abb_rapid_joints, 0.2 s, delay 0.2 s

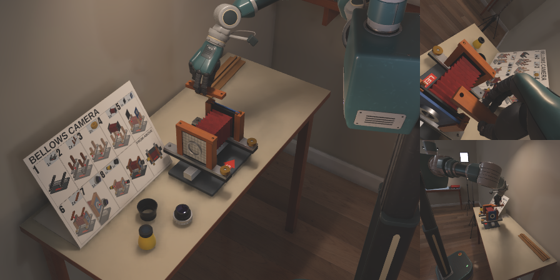R joints 66 75 -85 104 104 -42 -54, 482 -261 248, 13 -5 -99, 37 93 0, 21, tips 15 26 125, 24 63 125, 7 62 126, -10 43 56, -22 42 51. Torso joints 882. Base. Camera 239 1114 1293, 12 -73 -67, -99 -16 0
MoveAbsJ [65.9,74.9,-85.3,104.3,103.5,-42.0,-54.3], vmax, fine, tool0;
g_MoveTo 21.1;
Set_thumb [15.3,26.5,124.5];
Set_index [23.9,62.9,125.2];
Set_middle [6.6,62.2,125.6];
Set_ring [-10.3,43.2,55.8];
Set_little [-22.0,42.0,50.7];
Set_torso [881.9];
Set_base [0.0,0.0,0.0];

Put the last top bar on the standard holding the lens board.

MoveAbsJ [65.8,74.6,-85.3,103.8,103.9,-42.1,-54.6], vmax, fine, tool0;
g_MoveTo 6.6;
Set_thumb [16.2,42.2,120.2];
Set_index [22.9,56.4,123.1];
Set_middle [5.8,53.0,122.0];
Set_ring [-10.7,42.7,55.5];
Set_little [-21.5,42.0,50.6];
Set_base [-12.6,8.6,-4.8];
